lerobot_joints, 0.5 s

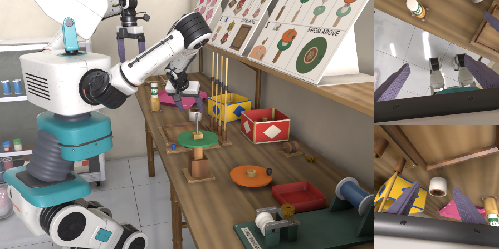R joints -39 137 35 129 -114 33 70, 494 -153 77, 58 27 -77, -43 90 0, 78. L joints 126 25 -89 94 -55 103 -106, 380 80 248, 0 0 -100, 0 -100 0, 128. Torso joints 213. Base. Camera -512 -1135 514, 66 67 -34, 70 -71 -2
{"right_j1.pos": -39.1, "right_j2.pos": 137.1, "right_j3.pos": 34.8, "right_j4.pos": 129.5, "right_j5.pos": -114.4, "right_j6.pos": 33.4, "right_j7.pos": 70.5, "right_grip.pos": 61, "left_j1.pos": 126.2, "left_j2.pos": 25.0, "left_j3.pos": -88.7, "left_j4.pos": 94.3, "left_j5.pos": -55.4, "left_j6.pos": 103.1, "left_j7.pos": -106.2, "left_grip.pos": 100, "t1.pos": 212.5, "forward.pos": 0.0, "left.pos": 0.0, "turn_left.pos": 0.0}

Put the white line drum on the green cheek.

{"right_j1.pos": -50.9, "right_j2.pos": 138.5, "right_j3.pos": 42.5, "right_j4.pos": 127.1, "right_j5.pos": -132.2, "right_j6.pos": 39.0, "right_j7.pos": 86.0, "right_grip.pos": 61, "left_j1.pos": 126.2, "left_j2.pos": 25.0, "left_j3.pos": -88.7, "left_j4.pos": 94.3, "left_j5.pos": -55.4, "left_j6.pos": 103.1, "left_j7.pos": -106.2, "left_grip.pos": 100, "t1.pos": 212.5, "forward.pos": -0.1, "left.pos": 0.0, "turn_left.pos": 0.0}
